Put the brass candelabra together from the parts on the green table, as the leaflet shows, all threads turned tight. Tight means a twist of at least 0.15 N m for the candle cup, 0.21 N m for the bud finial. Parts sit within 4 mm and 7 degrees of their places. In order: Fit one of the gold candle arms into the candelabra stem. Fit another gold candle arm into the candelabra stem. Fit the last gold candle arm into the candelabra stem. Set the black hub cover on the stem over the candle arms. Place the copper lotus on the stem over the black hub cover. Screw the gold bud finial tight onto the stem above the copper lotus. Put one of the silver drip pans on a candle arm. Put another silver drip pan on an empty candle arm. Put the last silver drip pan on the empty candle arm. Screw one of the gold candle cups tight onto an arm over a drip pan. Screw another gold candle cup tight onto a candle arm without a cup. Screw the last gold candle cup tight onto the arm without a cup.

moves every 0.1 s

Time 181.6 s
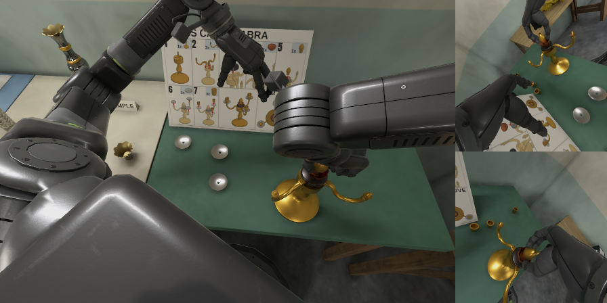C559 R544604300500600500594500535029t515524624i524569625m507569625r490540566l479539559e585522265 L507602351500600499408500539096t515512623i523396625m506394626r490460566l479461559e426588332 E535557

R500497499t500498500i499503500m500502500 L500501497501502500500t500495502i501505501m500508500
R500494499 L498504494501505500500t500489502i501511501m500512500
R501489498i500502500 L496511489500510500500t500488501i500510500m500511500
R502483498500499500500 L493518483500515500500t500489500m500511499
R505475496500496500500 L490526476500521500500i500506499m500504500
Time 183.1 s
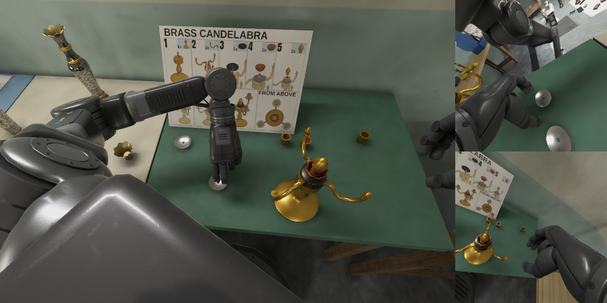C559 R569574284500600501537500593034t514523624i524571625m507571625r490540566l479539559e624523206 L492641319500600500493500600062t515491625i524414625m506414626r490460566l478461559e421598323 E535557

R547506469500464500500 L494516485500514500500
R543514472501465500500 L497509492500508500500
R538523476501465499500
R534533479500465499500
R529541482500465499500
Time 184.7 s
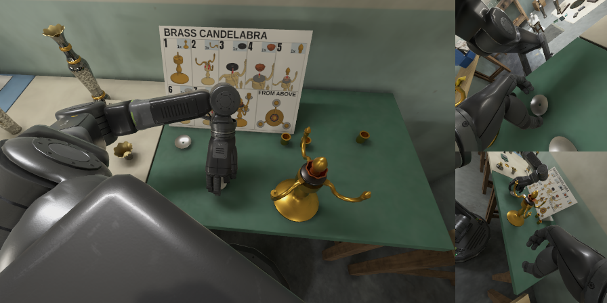C558 R602601263500600500432500573034t514523624i524571625m507571625r490540566l479539559e624551170 L489647314500600500510500599064t515493625i524414625m506414626r490460566l478461559e422600323 E535557

R499499501 L499500501
hold
hold
R499500501
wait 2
R500499500 L500504500
L500509499
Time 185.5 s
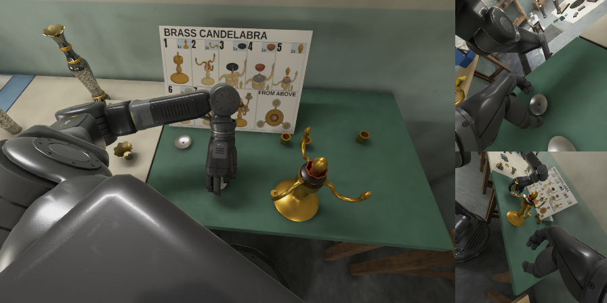C558 R602601263500600500432500573034t514523624i524571625m507571625r490540566l479539559e624551171 L489648315500600500510500599064t515493625i524414625m506414626r490460566l478461559e422600323 E535557

L500514499500499500500
L500515499t500498500i500503500m500503500
L500514499t500492500i500509500m500509500
L500510499t500489500i500512500m500512500
L500505500t500489500i500512500m500512500
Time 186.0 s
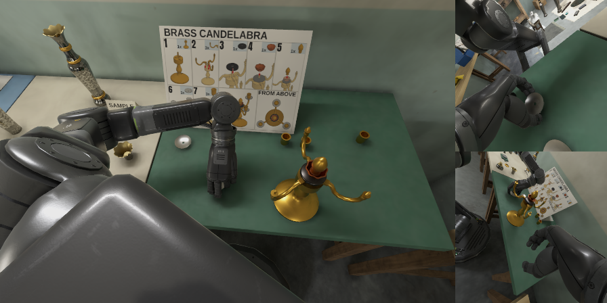C558 R602601263500600500432500573034t514523624i524571625m507571625r490540566l479539559e624551171 L489654314500600500510500600050t515487625i524423625m506422625r490460566l478461559e422602321 E535557

Lt500494500i500504500m500512500
Lt501489499i499504500m500503499r500500499l501500499
Lt502476495i499509498m500508497r500500497l501500497
Lt503466491i498514496m500513495
Lt502468492i498516497r500500497l501500497
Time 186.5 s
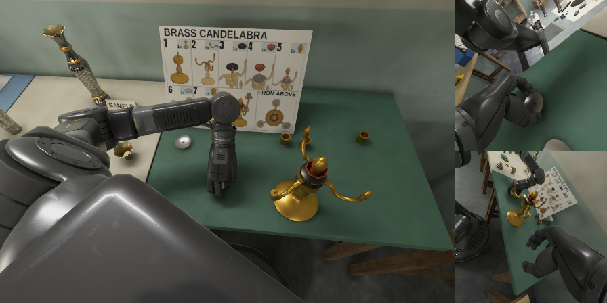C558 R602601263500600500432500573034t514523624i524571625m507571625r490540566l479539559e624551171 L489654314500600500509500600046t516484624i524423625m506423625r490460563l479461557e422602321 E535557

Lt502467491i498520496m500518495r500500497l501499497
hold
Lr500500497l500500498
Li498519496r500499497l500500498
hold
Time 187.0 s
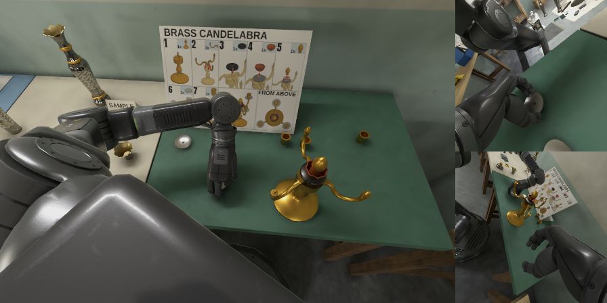C558 R602601263500600500432500573034t514523624i524571625m507571625r490540566l479539559e624551171 L489654314500600500509500600045t516484625i524424625m507423625r490460559l479460553e422602321 E535557

hold
L499499501m499517495r499499498l500499499
L500495501
L502485499
L506475496i498518496r500499499l500499499
L512463491e508488514
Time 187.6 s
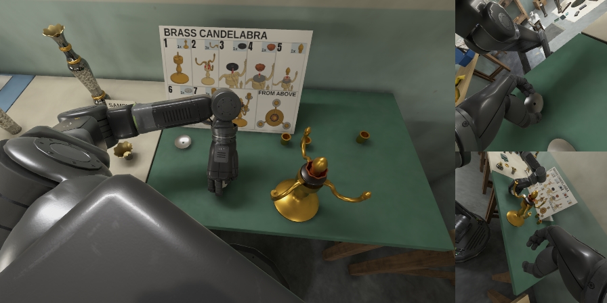C559 R602601263500600500432500573034t514523624i524571625m507571625r490540566l479539559e624551171 L490649313500600500509500600045t516484625i524425625m506424625r490458557l478459552e422601322 E535557

L517456486e514486518
L521450482e521482523
Re500496500 L524448479e527481524
L526446479e533480524
L527447479499501500500e538483521
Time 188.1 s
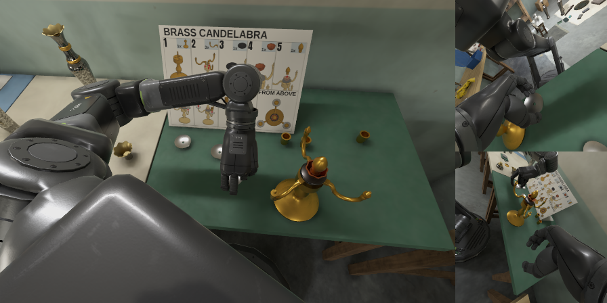C559 R602601263500600500432500573034t514523624i524571625m507571625r490540566l479539559e624550171 L500625305500600501509499600045t516484625i524425625m506424625r490458556l478458551e433593333 E535557

L527448478e541479521
L527450477e544479518
L528459477e546484513
L529469476e547491507
L527484478
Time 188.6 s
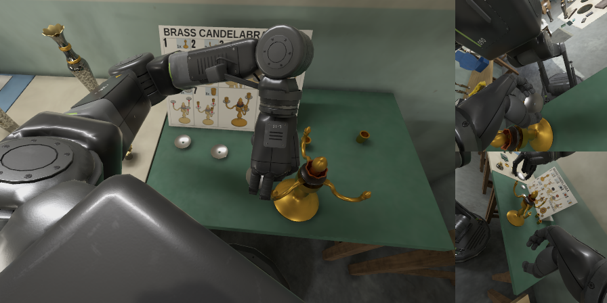C559 R602601263500600500432500573034t514523624i524571625m507571625r490540566l479539559e624550171 L514604294500600500511500599045t516484625i524425625m506424625r490458556l478458551e454584340 E535557

L522494482
L513502489
L505504495t501467490r500499499
L500503499
hold
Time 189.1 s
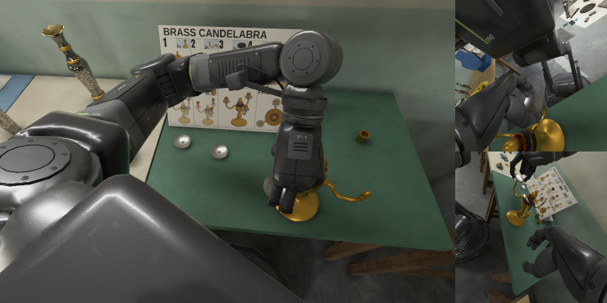C559 R602601263500600500432500573034t514523624i524571625m507571625r490540566l479539559e624550171 L521603289500600500510500599045t515484624i524425625m506424625r490457556l478458551e462585340 E535557

L499500500
hold
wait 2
L498500500500500501500
L497502499
L497504499500500502500
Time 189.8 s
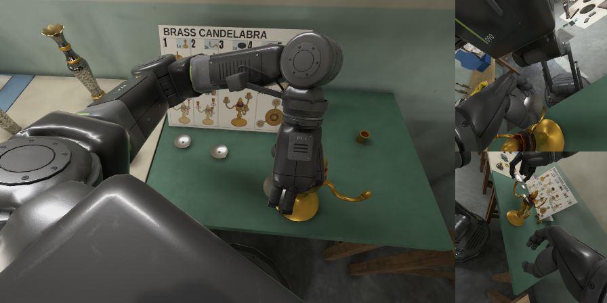C559 R602601263500600500432500573034t514523624i524571625m507571625r490540566l479539559e624550171 L520604288499600500510500599045t514484624i524425625m506424625r490457556l478458551e463585340 E535557

L497506499
L498507500
L499507500
L499506500
hold
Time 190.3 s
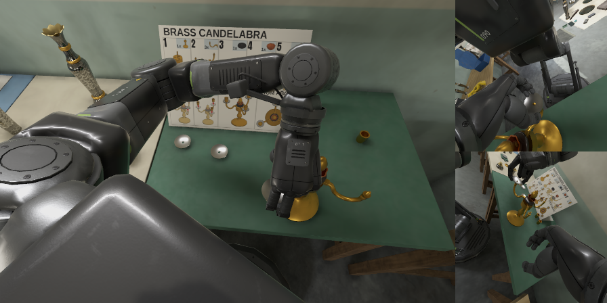C559 R602601263500600500432500573034t514523624i524571625m507571625r490540566l479539559e624550171 L520607288498600500510500599045t514484624i524425625m506424625r490457556l478458551e462587339 E535557

hold
hold
hold
hold
hold
L498499501
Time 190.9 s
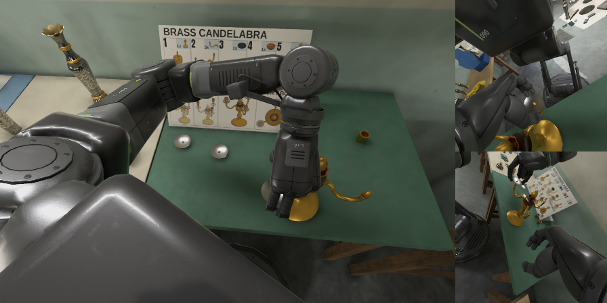C559 R602601263500600500432500573034t514523624i524571625m507571625r490540566l479539559e624550171 L520608288498600500510500599045t514484624i524425625m506424625r490457556l478458551e462587339 E535557

hold
Lt503467491
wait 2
L499499500t501483497i499509498m500509498
L499498500t499500500i500500501m500501500
Lt500501500i500499500m500499500
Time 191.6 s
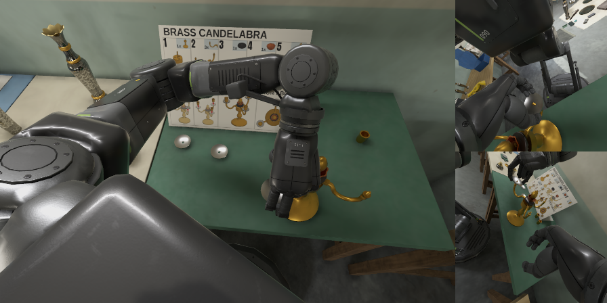C559 R602601263500600500432500573034t514523624i524571625m507571625r490540566l479539559e624550171 L520607288498600500510500599048t514486624i524424626m506423625r490457556l478458551e462587339 E535557

Lt500501500i500498500m500498500
Lt500501500i500498500m500498500
Lt500502500i500497500m500497500
Lt501507500i500492500m500492500r500501504l500501503
Lt501505500m500494500r500501503
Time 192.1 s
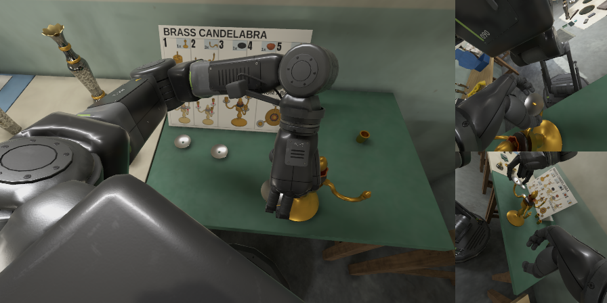C559 R602601263500600500432500573034t514523624i524571625m507571625r490540566l479539559e624550171 L520607288498600500510500599060t515491624i524417626m506416625r490458558l478459552e462587339 E535557

Lm501497500r500502507l501502506
Lr500501504
L499499500t500499500l500500503
L499496500r500500502l500500502
L498493501r500500502l500500502
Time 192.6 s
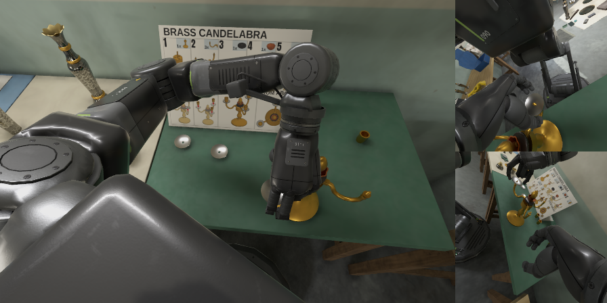C559 R602601263500600500432500573034t514523624i524571625m507571625r490540566l479539559e624550171 L520606288498600500510500599062t515492624i524415626m507415625r490459563l478460558e462587339 E535557

L495489506i499500500r500500502
L492488513500499500500t500501500i499499500m500499500r500500502
L486490522500498499500
L481495530500496499500
L477506537500495500500
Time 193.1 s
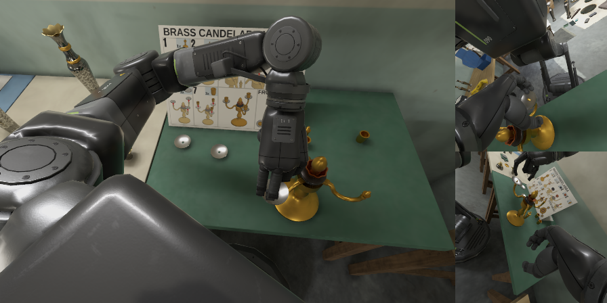C559 R602601263500600500432500573034t514523624i524571625m507571625r490540566l479539559e624550171 L514603297499600500507500600064t515492624i523414626m507414625r490459566l478461559e455584341 E535557

L476517540500495500500
L477529540500495500500
L477535538501495500500
L478539537501495500500
L478540536501495499500
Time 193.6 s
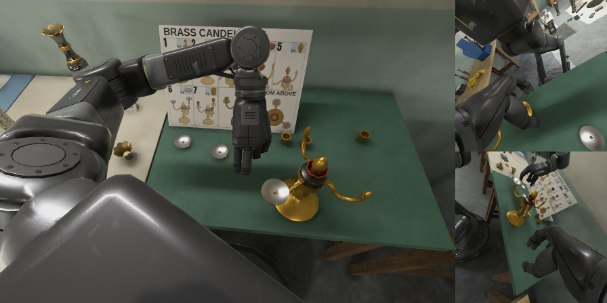C559 R602601263500600500432500573034t514523624i524571625m507571625r490540566l479539559e624550171 L504618316499600500498500600064t515492624i523414626m507414625r490459566l478461559e435586337 E535557

L479541536500494499500
L479541535500494500500e476499491
L479540536501495500500
L479539535501495500500
L482535531501495499500
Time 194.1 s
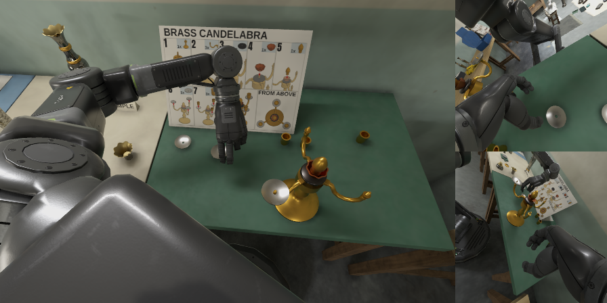C559 R602601263500600500432500573034t514523624i524571625m507571625r490540566l479539559e624550171 L494638333499600500489500599064t515492624i523414626m507414625r490459566l478461559e425586332 E535557

L484530526501496499500
L489520518501498500500
L493513512500498500500
L497506505500499500500
hold
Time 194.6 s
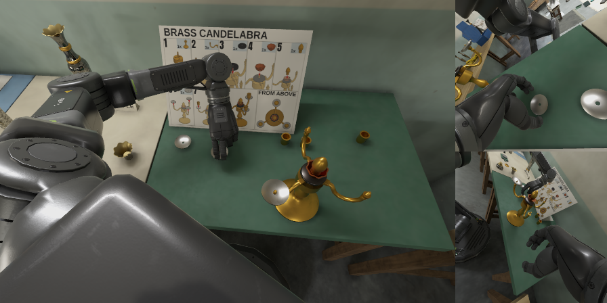C559 R602601263500600500432500573034t514523624i524571625m507571625r490540566l479539559e624550170 L490646340500600500485500599064t515492624i523414626m507414625r490459566l478461559e423588331 E535557

hold
hold
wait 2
L501499500
hold
hold
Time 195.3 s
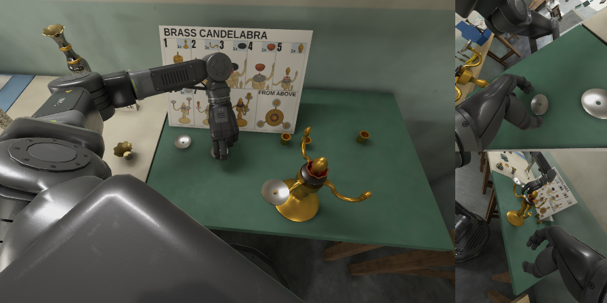C559 R602601263500600500432500573034t514523624i524571625m507571625r490540566l479539559e624550171 L490646340500600500485500599064t515492624i523414626m507414625r490459566l478461559e423588331 E535557

hold
L500504499
L499509498
L499514498
L499516499500499500500t500497500i500502500m500503500
L500514499t500491500i500508500m500508500
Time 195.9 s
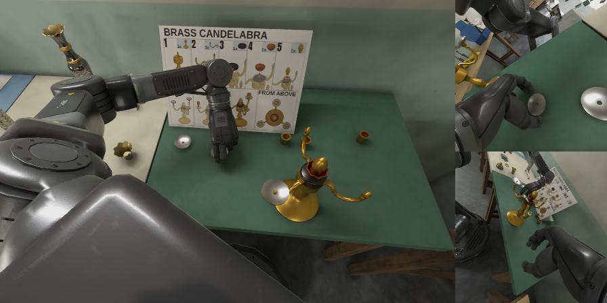C559 R602601263500600500432500573034t514523624i524571625m507571625r490540566l479539559e624550171 L490650339500600500485500599064t515492624i523414626m507414625r490459566l478461559e424590330 E535557

L500511500t500487500i500511500m500512500
L500505500t500488500i500512500m500512500
Lt500501500i500509500m500501500
Lt501489498i500504499m499505498r500500499l501500499
Lt502475495i499509498m499510497r500500497l501500497
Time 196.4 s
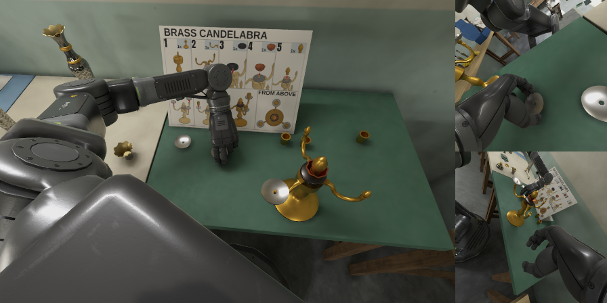C558 R602601263500600500432500573034t514523624i524571625m507571625r490540566l479539559e624550171 L490653339500600500484500599049t515486624i524423626m506423625r490459565l479461559e424591330 E535557

Lt503465491i498514497m499514496
Lt502468492m500515496r500500497
Lt502467491i498518497m500518495r500500497l500500498
Ll500500498
Lr500500497l500499498
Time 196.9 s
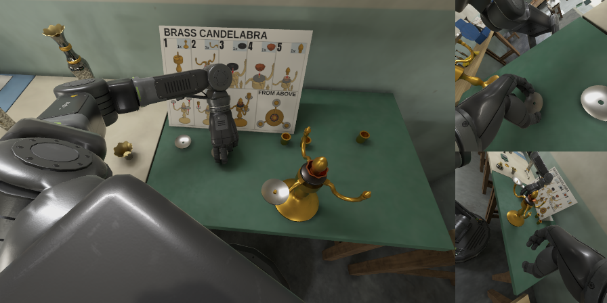C558 R602601263500600500432500573034t514523624i524571625m507571625r490540566l479539559e624550171 L490653339500600500484500599045t515483624i524423625m506423625r490459561l479460555e424591330 E535557

hold
Lr500499497l500499498
hold
hold
L499499501r499499498l500499498
L500495500
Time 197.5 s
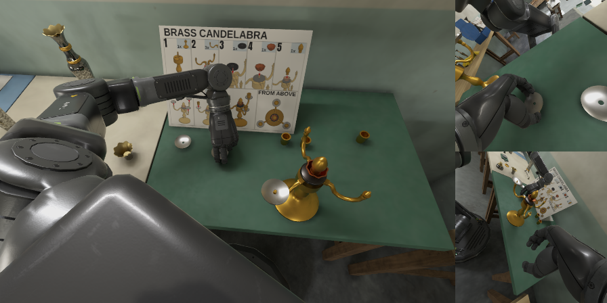C558 R602601263500600500432500573034t514523624i524571625m507571625r490540566l479539559e624550171 L490653339500600500484500599045t515483624i524424626m506423625r490458556l478459552e424591330 E535557

L503486500
L509476498
L517466496
L525460494
L533455492
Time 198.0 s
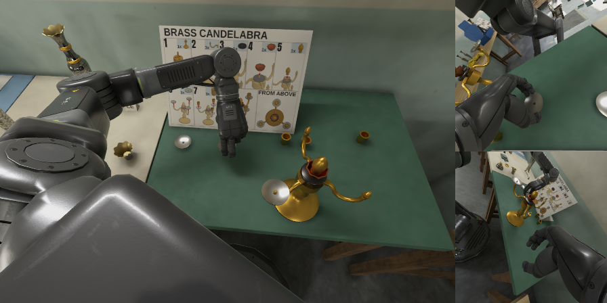C559 R602601263500600500432500573034t514523624i524571625m507571625r490540566l479539559e624550171 L497639338500600500484500599045t515483624i524424626m506423625r490458556l478458551e427589332 E535557

L538453491
L542451490e535492515
L542451490e538489515
L541452490
L541453490e541482513
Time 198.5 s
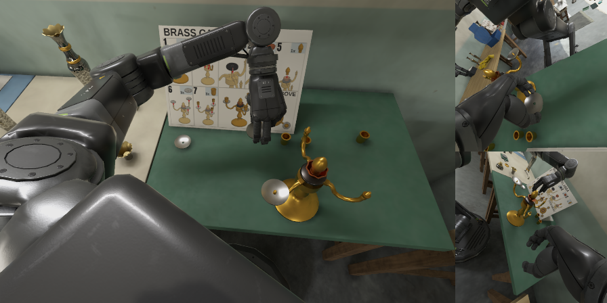C559 R602601263500600500432500573034t514523624i524571625m507571625r490540566l479539559e624550170 L515618334500600500484500599045t515483624i524424626m506423625r490458556l478458551e443585339 E535557

L541456490e540477512
L542460490e542477509
L543470489e544484504
L543481489e544490500
L537493490e537495498
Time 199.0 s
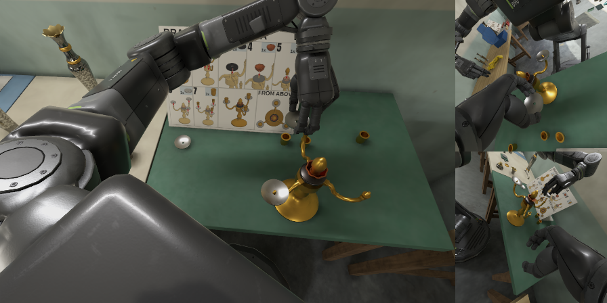C558 R602602263500600500432500573034t514523624i524571625m507571625r490540566l479539559e624550171 L538602328499600500485500599045t515483624i524424626m506423625r490458556l478458551e464576343 E535557

L528501493
L516505496
L506504498
L500502499
hold
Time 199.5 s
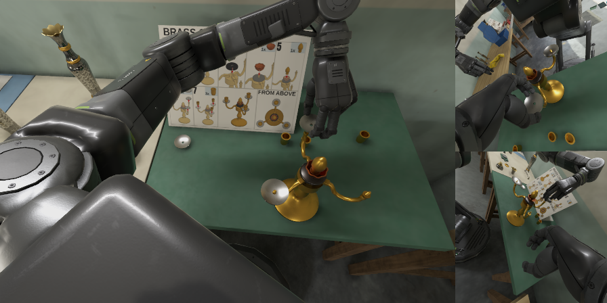C559 R602601263500600500432500573034t514523624i524571625m507571625r490540566l479539559e623550170 L544603327500600500484500599045t515483624i524424626m506423625r490458556l478458551e472576342 E535557

L499500500
hold
hold
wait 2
L497498500
hold
